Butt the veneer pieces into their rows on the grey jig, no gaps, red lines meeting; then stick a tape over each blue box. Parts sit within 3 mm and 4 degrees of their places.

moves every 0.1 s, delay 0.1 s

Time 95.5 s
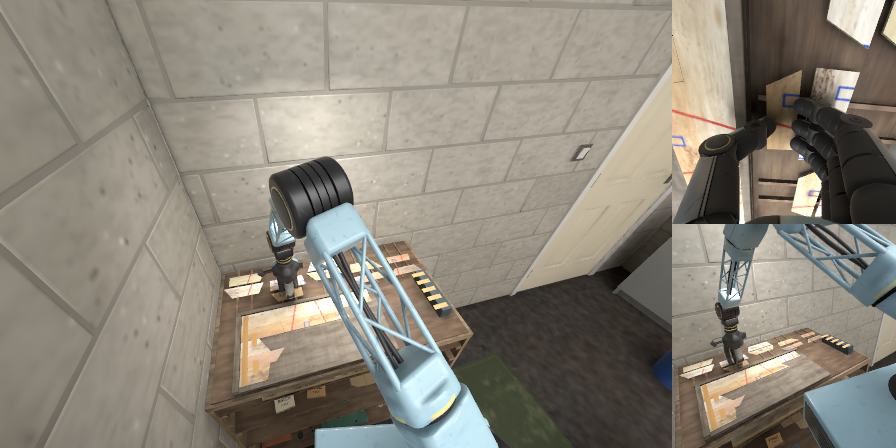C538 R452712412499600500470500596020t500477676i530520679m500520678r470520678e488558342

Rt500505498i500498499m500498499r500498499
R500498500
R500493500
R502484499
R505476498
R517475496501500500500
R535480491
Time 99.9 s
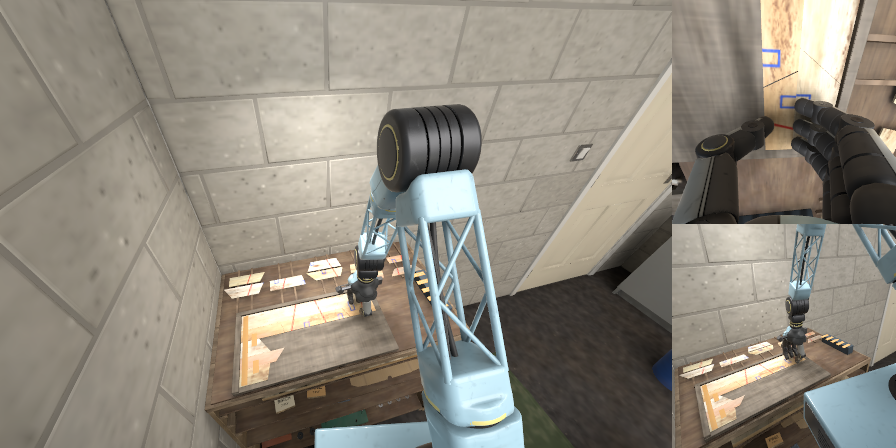C538 R523709393498600509476490596025t500474676i530522678m500522678r470523678e531536339

R497492488
R494485484
R495487487
R498495494
R500500500
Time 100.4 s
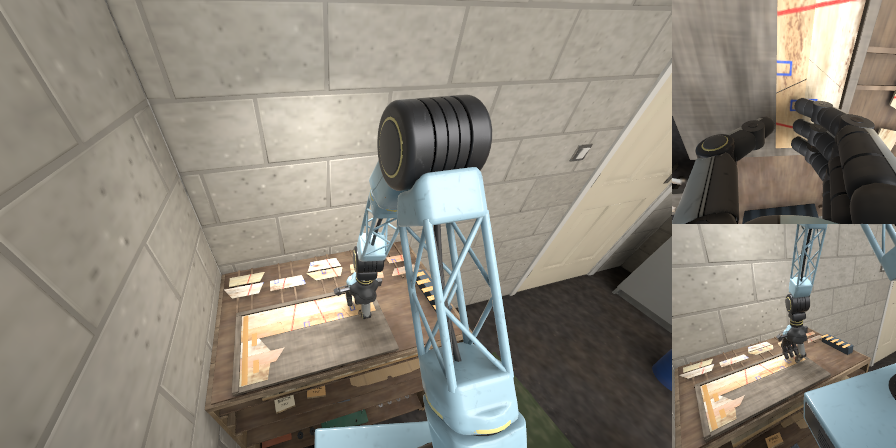C538 R522705388497599510475490596024t500475676i530522678m500522678r470523678e530532333

hold
R500499500500499500500
R501497501500494500500
R504494502501487500500
R507493503501477501500
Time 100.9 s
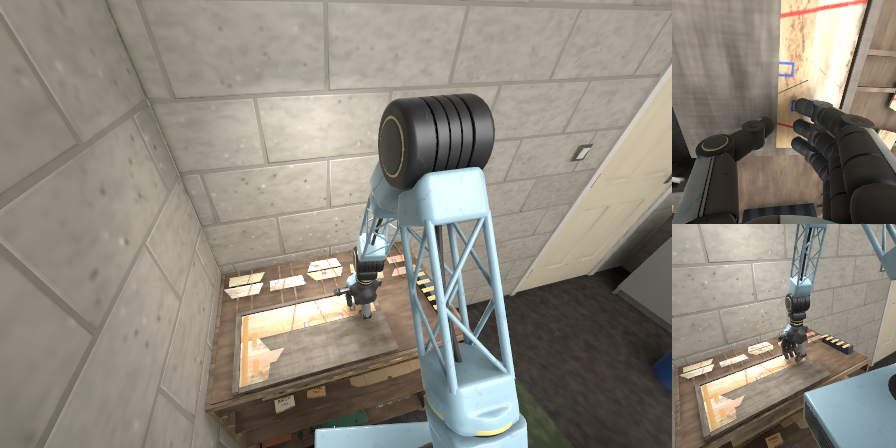C538 R522704388497600509472490596024t500475676i530522678m500522678r470523678e531531333

R509494505501469501500
R510496506501465501500
R509497506500464501500
R509499505500464501500
R510501506500463501500
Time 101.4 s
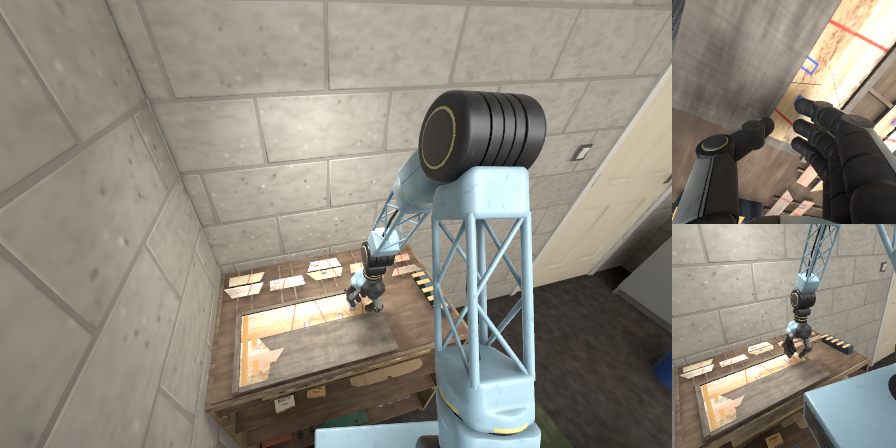C538 R526702390492599508427489567024t500475676i530522678m500522678r470523678e548531334

R511503506500461502500e538510509
R511504506500459502500e539513510
R511506506500457502500
R510507506500462502500
R507506505500473501500
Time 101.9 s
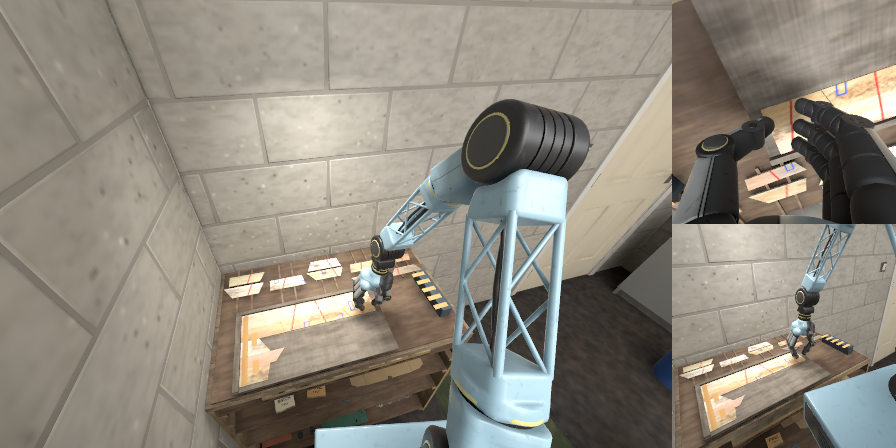C538 R531703393487599500401487501024t500475676i530522678m500522678r470523678e567536339

R503504502500485501500
hold
R501500500
hold
hold
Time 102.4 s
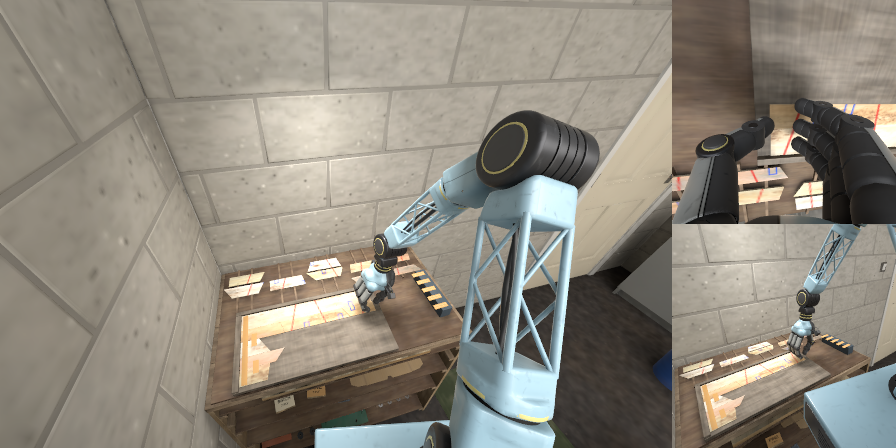C538 R533705394486599496404485475024t500475676i530522678m500522678r470523678e574540342

R499507499501500499500
R498513498
R498512498
R499506499
R498501499
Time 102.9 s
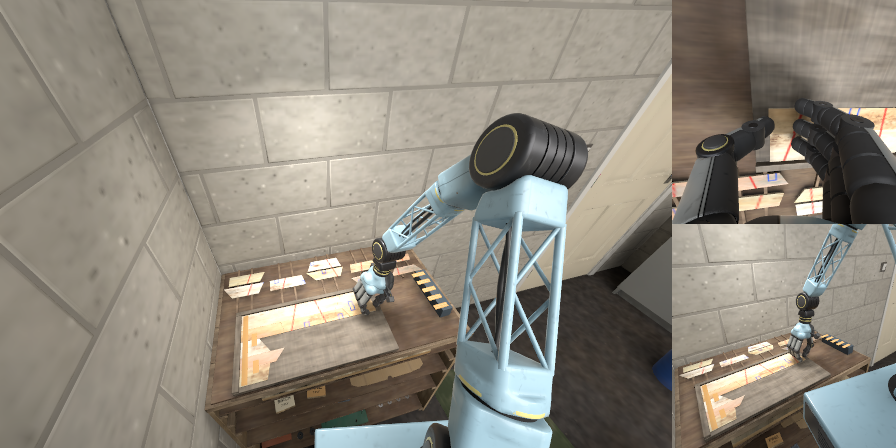C538 R532709394487599496404486475024t500475676i530522678m500522678r470523678e573542344

R496500499
R495500499
hold
hold
hold
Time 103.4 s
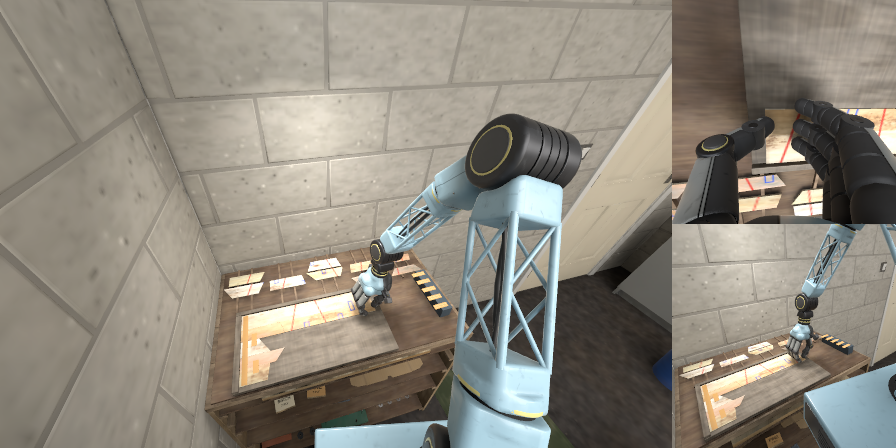C538 R531709393487599497404486475024t500475676i530522678m500522678r470523678e572542345

R501499501
R502496501
R503489501
R503484500
R502488500
hold
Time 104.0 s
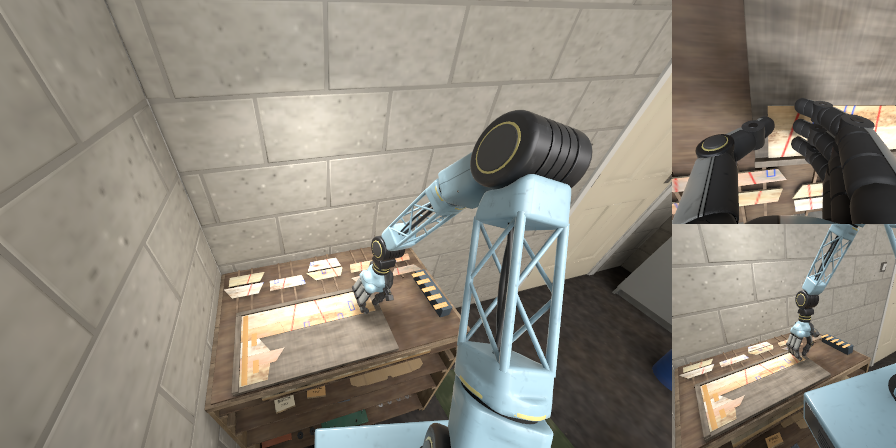C538 R532705394487599497404486475024t500475676i530522678m500522678r470523678e573540342

hold
hold
R490496501500504500500t500498500i500502500m500502500r500502500
R479493504500508499500t500495500i500506500m500506500r500506500
R464493506500512499500t500494500i500507500m500506500r500506500
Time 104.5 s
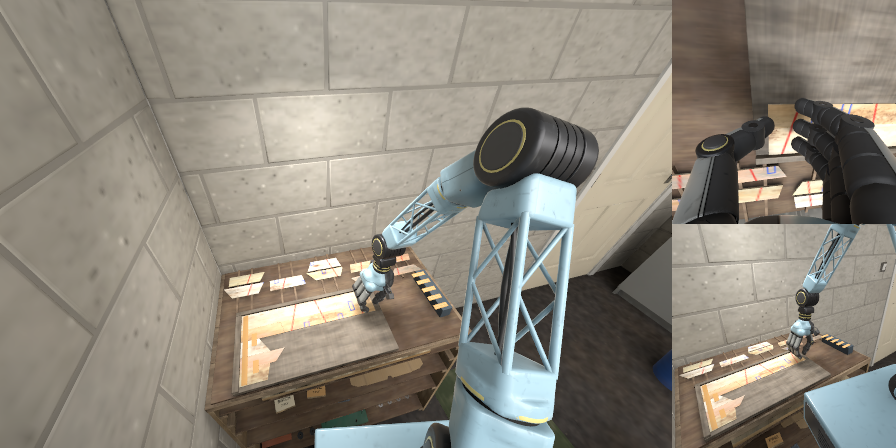C538 R531704394487599497404486477025t500475676i530523678m500523678r470523678e572539341

R454495507500516498500i500505500m500505500e462497504
R449496508500518498500e460499506
R445498508500519498500r500501500e463503508
R443499508501520498500e468507510
R442500509500520498500e470511512
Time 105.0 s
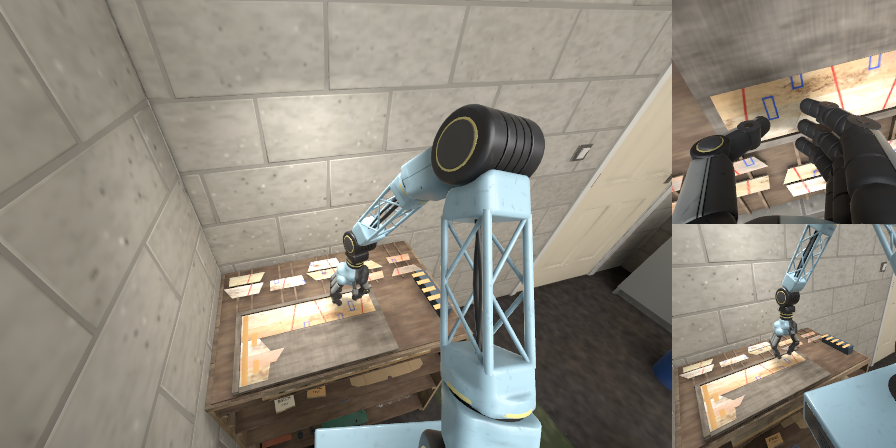C538 R507701398489599500401489505037t500469676i530529678m500529678r470529678e554538344

R440500510500521499500e471513513
R440500509500521499500e467513512
R442500509500520499500e459512508
R442499509500520498500e453511504
R439500510500521498500e449514502
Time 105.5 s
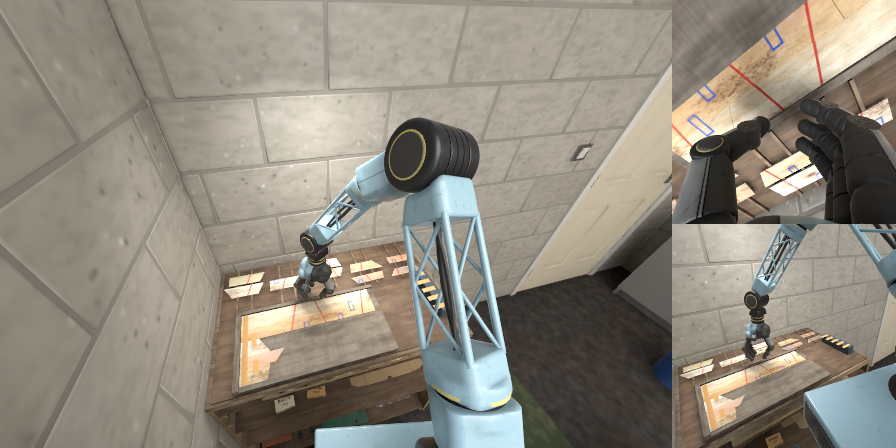C538 R476701403493600503409493541037t500469676i530529678m500529678r470529678e536545349

R436500510499522499500
R433500511499524499500
R430500512499525498500
R428502511499525498500
R428505511499524499500
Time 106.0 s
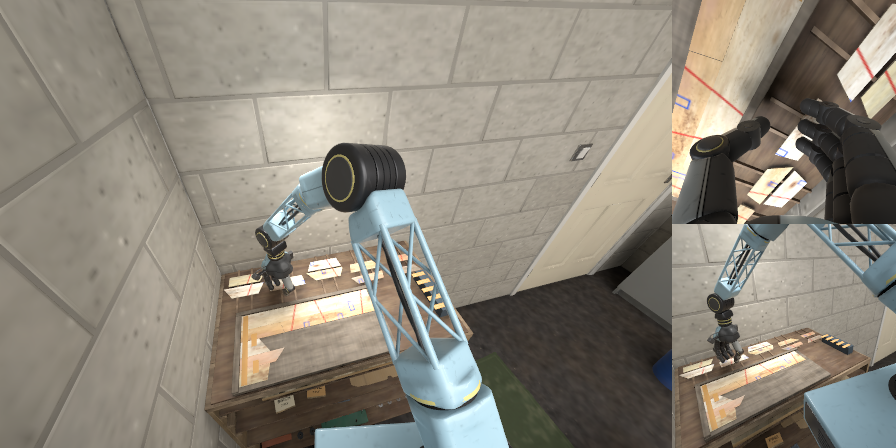C538 R442701409498600502434497575037t500469676i530529678m500529678r470529678e508555351

R430507512500524500500
R434509511500523500500
R448509508500518500500
R466507506500512500500
R484503504500506501500
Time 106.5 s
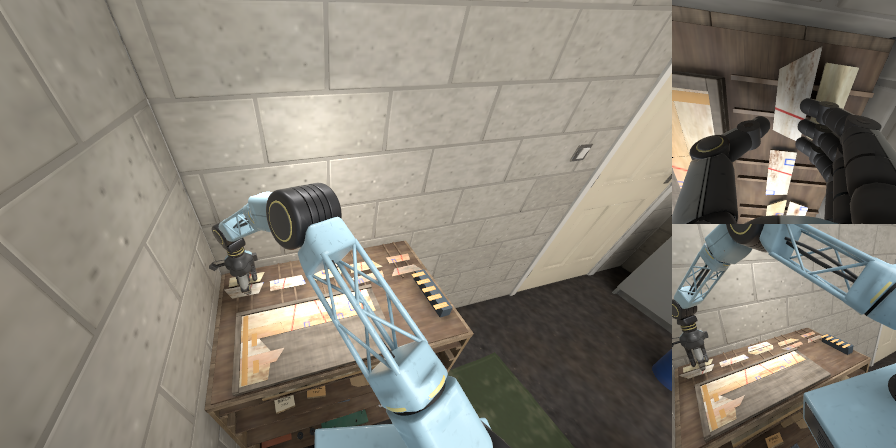C538 R408705414501600500470500595037t500469676i530529678m500529678r470529678e482575350

hold
hold
hold
R501500500500500500500
hold
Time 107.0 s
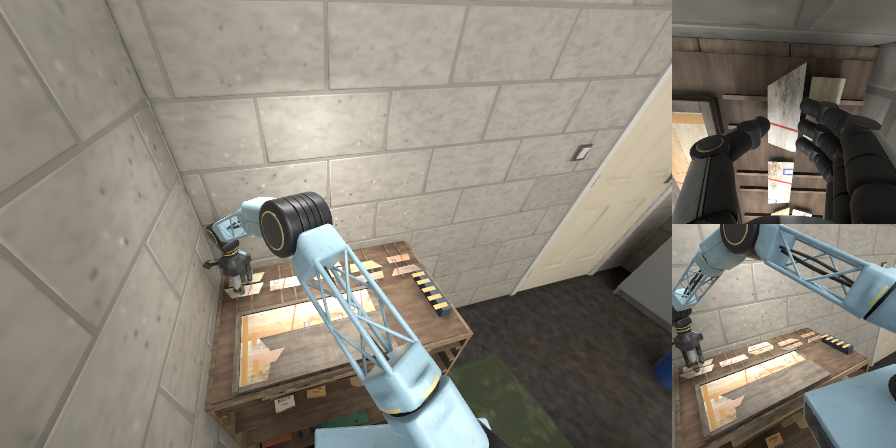C538 R403706415500600500475500597037t500469676i530529678m500529678r470529678e479579350

R500502501
R500509502501501500500
R500514502
R500513501
R501508501
R501504500
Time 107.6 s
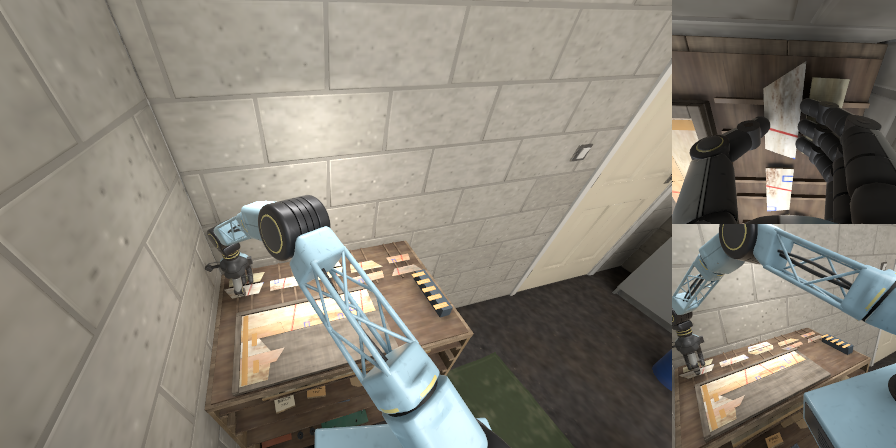C538 R403710416501600500476500597037t500469676i530529678m500529678r470529678e478581351

R500502500
R500501500
hold
hold
hold
Rt500502500i500497500m500497500r500497500
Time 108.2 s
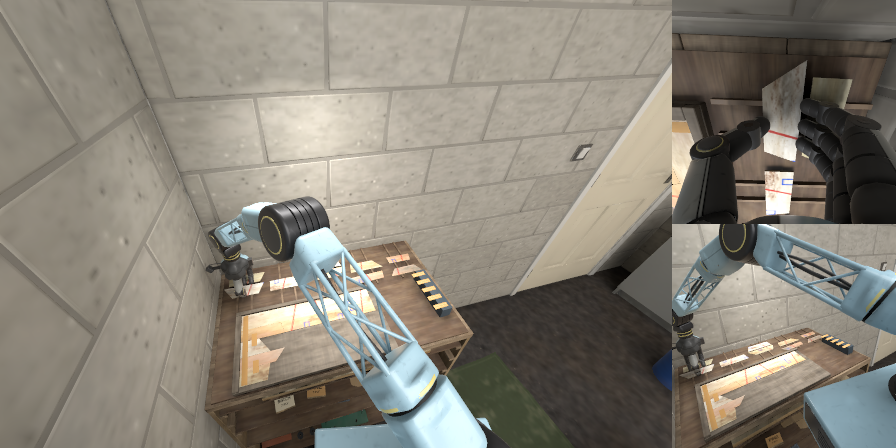C538 R403712416500600500476500597037t500469676i530529678m500529678r470529678e477582351

Rt500505500i500494500m500495500r500495500
Rm500495500
Rt500505500i500495500m500495500r500495500
Rt500501500i500499500m500499500r500499500
Rt500504499i500498499m500499499r500499499
R500499500t500505498r500498499
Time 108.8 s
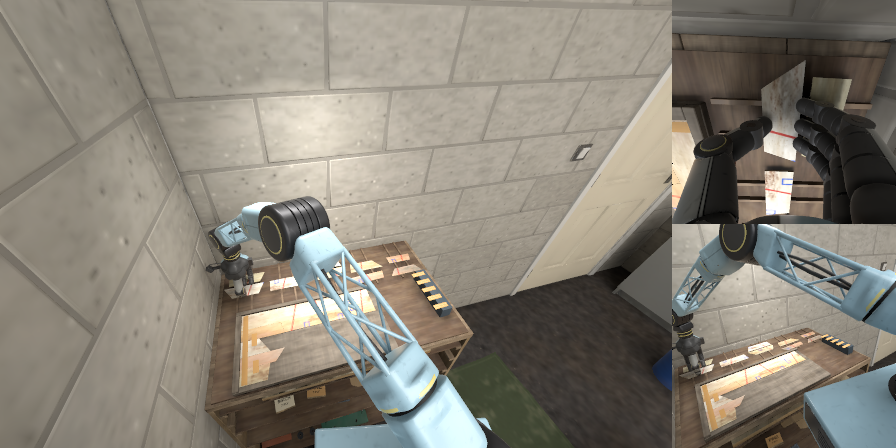C538 R403712416500600500476500597029t500472676i530524678m500525678r470525678e478582351

R500494500
R501486499
R503477497
R510474490
R523479478e519463490
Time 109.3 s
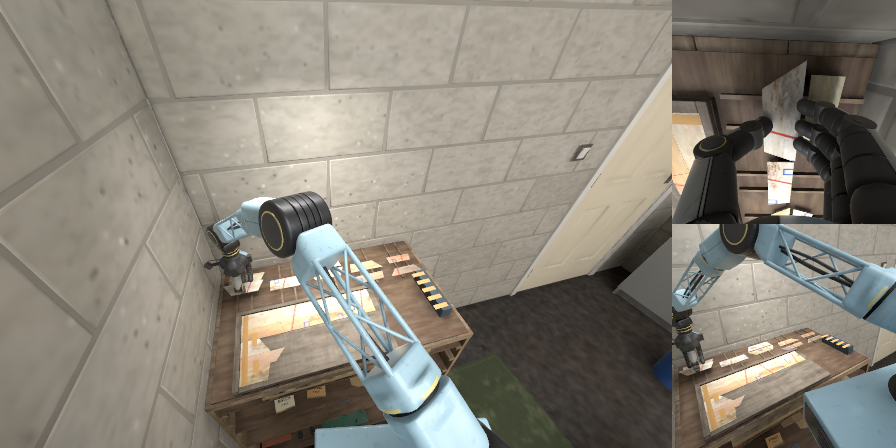C538 R404705415500600501476500597029t500472676i530525678m500525678r470525678e479578350

R535486466e525455486
R543493458500500500500
R546497453500500500500
R549500450
R552501449500500500500
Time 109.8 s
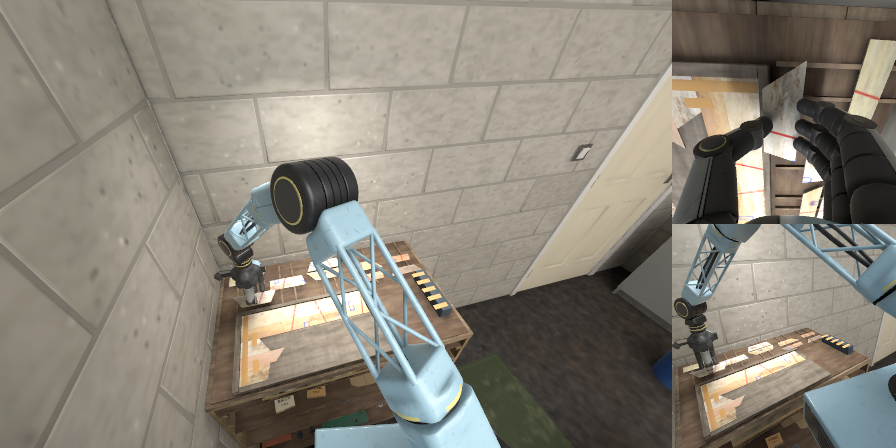C538 R424700395500600502476498597029t500472676i530525678m500525678r470525678e490556341

R553505449
R552509449
R550513450500500499500
R545513454
R533510466
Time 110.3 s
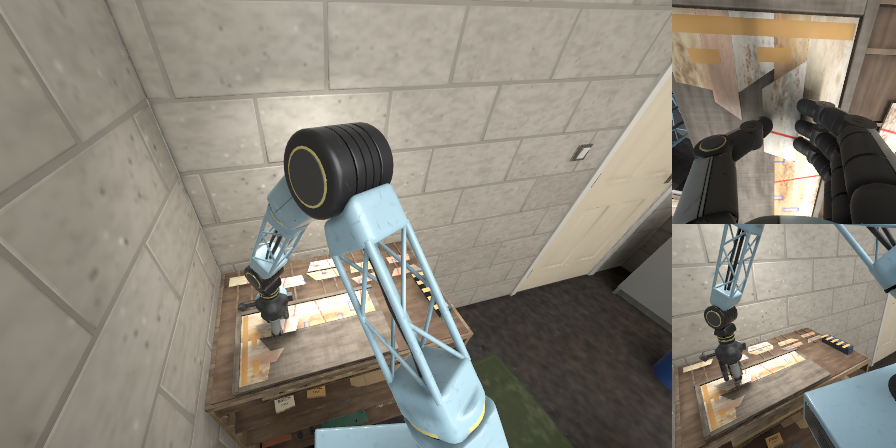C538 R451705368499600503476497597029t500472676i530525678m500525678r470525678e500539329

R522507480
R510504491
hold
hold
hold
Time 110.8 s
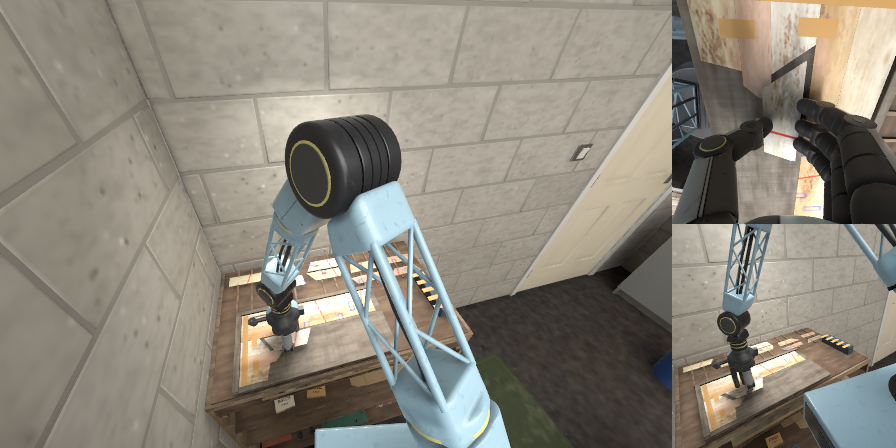C538 R459707360500600503476497597029t500472676i530525678m500525678r470525678e501536325

R493503503
R486506504
R487506504
R493502502
hold
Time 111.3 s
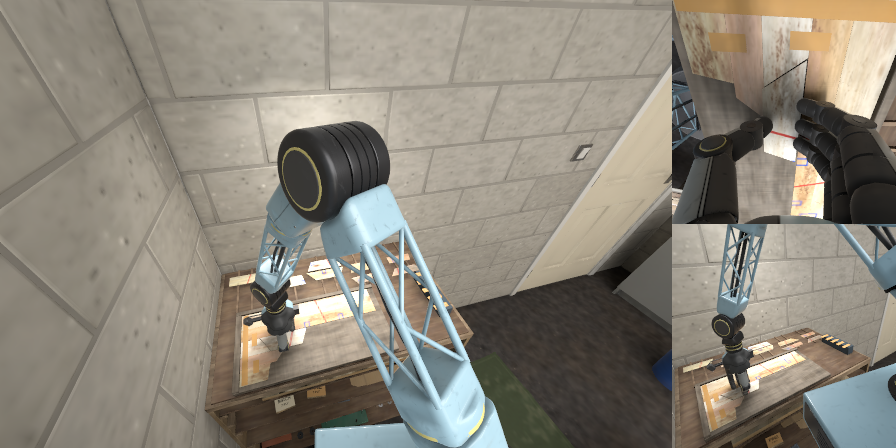C538 R454709362500600502476498597029t500472676i530525678m500525678r470525678e499538327

hold
hold
Rt500503499r500498499
Rt500501500i500500499m500501500r500500499
Rt500499500i500502500m500502500r500502500
Rt500498500i500503500m500503500r500503500
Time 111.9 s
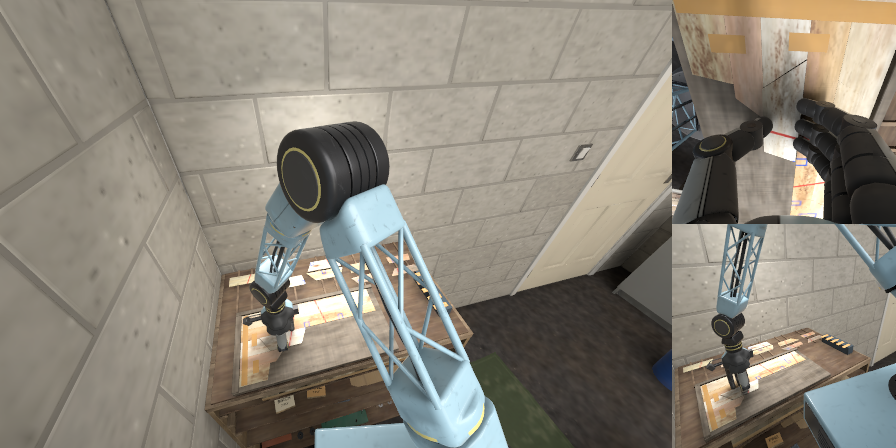C538 R454709362500600502476498597029t500472676i530525678m500525678r470525678e498538327

hold
Rt500498500
R499500501
R498500502
R497500503
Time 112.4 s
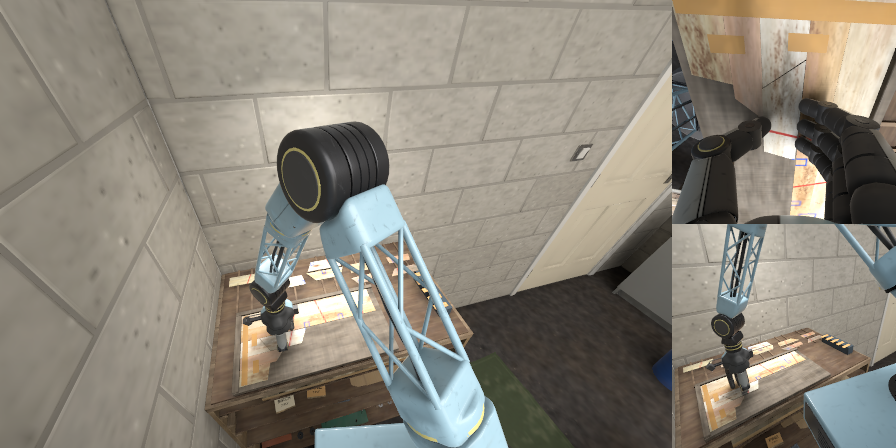C538 R454709362500600502476498597034t500470676i530528678m500528678r470528678e498538327

R498500503
R499500502
hold
R500500499
R501499496
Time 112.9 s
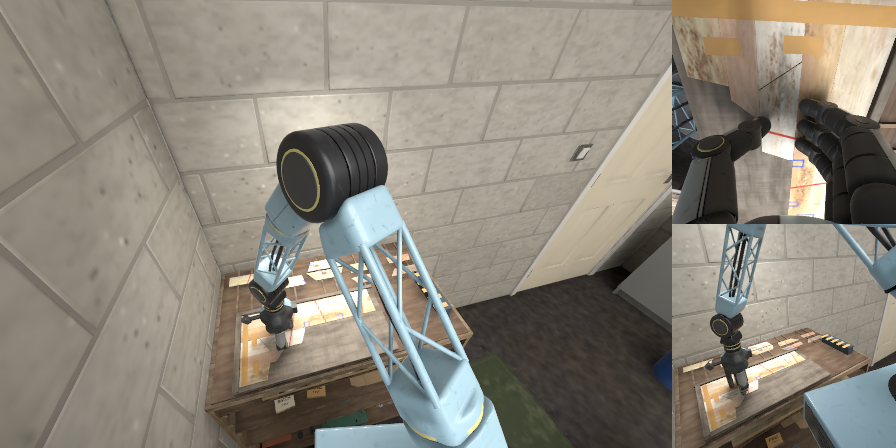C538 R453709363500600502476498597035t500470676i530528678m500528678r470528678e498539327

R499495491
R495487485
R494485485
R496491492
hold
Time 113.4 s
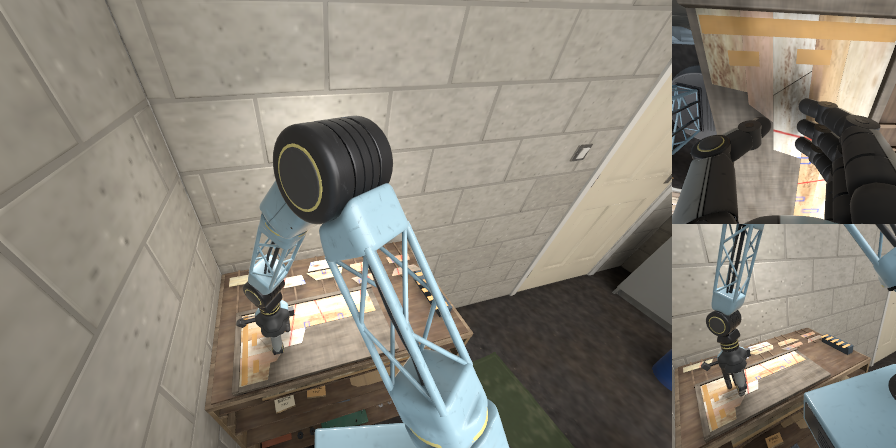C538 R451705358500600503476497597035t500470676i530528678m500528678r470528678e498536323

hold
hold
R504496509t500499500i500502500m500501500r500501500
R508493522
R514491540t500499500i500501500e523503521
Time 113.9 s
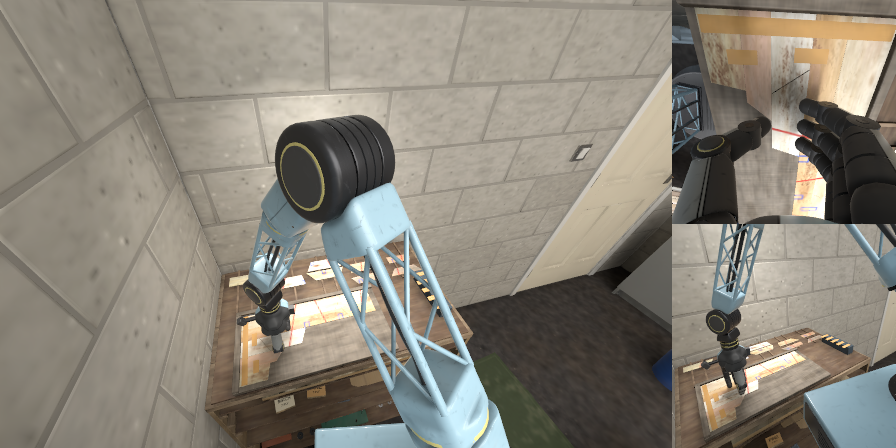C538 R452704360500600503476497597035t500470676i530529678m500528678r470528678e499535323

R519492555499499500500e528507529
R523495566
R524499569
R524500569
R525500569500500501500
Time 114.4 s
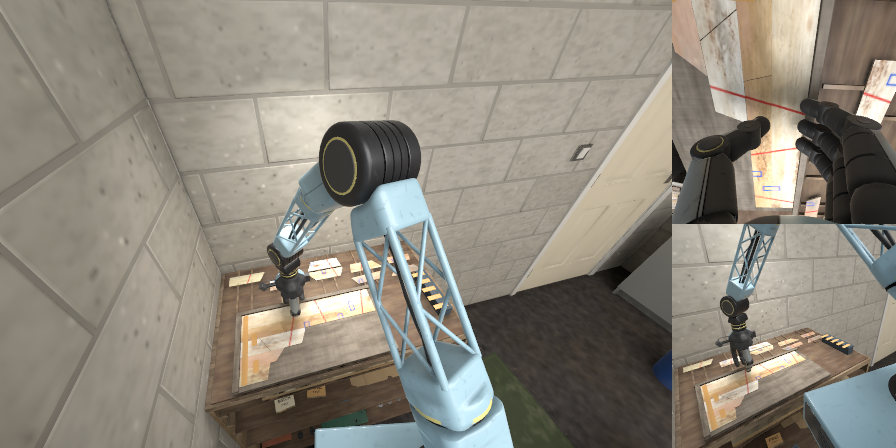C538 R463701391500600501475499597036t500469676i530529678m500529678r470529678e511540337

R524500569
R524501569500500500500
R524503569500500500500
R524505569
R524508567
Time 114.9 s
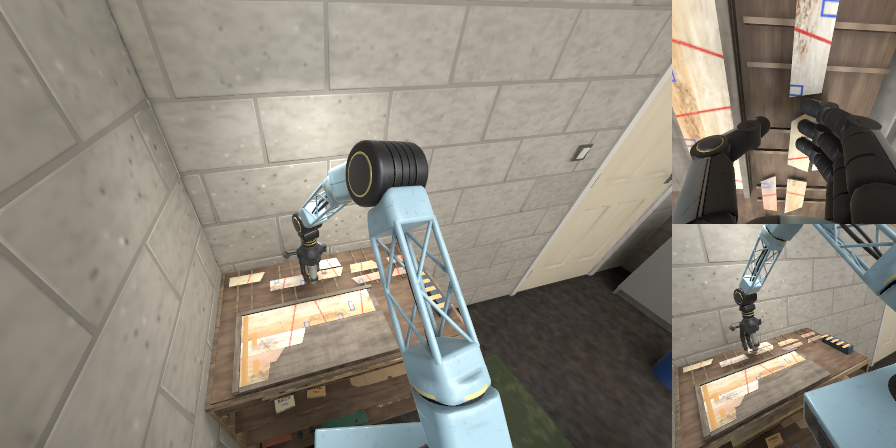C538 R476702427499600500475500597037t500469676i530529678m500529678r470529678e522553354

R521510562
R516509546
R510506529501500500500
R504502513
R501501504
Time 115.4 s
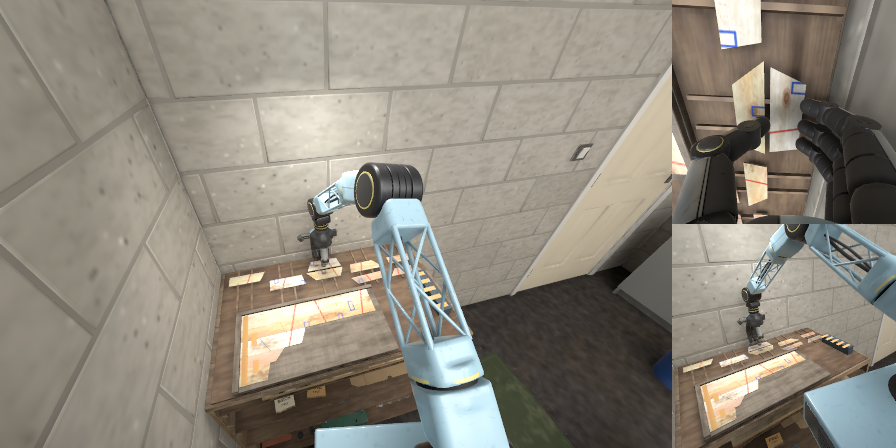C538 R484705452499600499475500597037t500469676i530529678m500529678r470529678e526570367

hold
hold
R499499500500500500500
hold
R500504500
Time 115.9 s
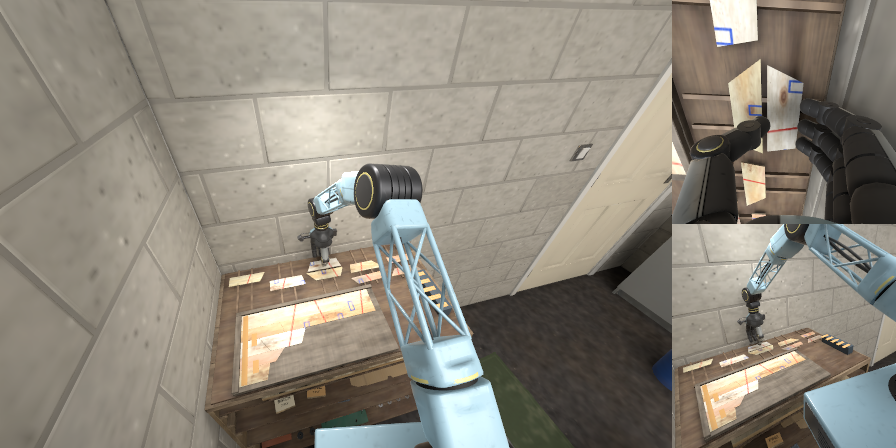C538 R484706453499600500475500597037t500469676i530529678m500529678r470529678e526570367

R500511501500501500500
R500514502
R499512501
R500508500e501505503
R500504500e502503502
